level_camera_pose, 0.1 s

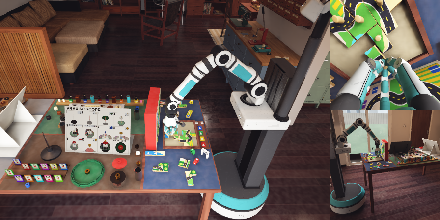R 60 1055 1139, 1 100 3, -100 1 -2, 6, tips 0 -11 147, 11 -5 147, 7 9 146, -7 8 147, -10 -4 147. Base. Camera 1880, 1 60 80, 100 -2 0
R515764535501600503400501498006t500500500i500500500m500500500r500500500l500500500 B500500500

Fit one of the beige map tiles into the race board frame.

R515766534501600503400502498005t498518489i486505492m487484487r514479483l514503491
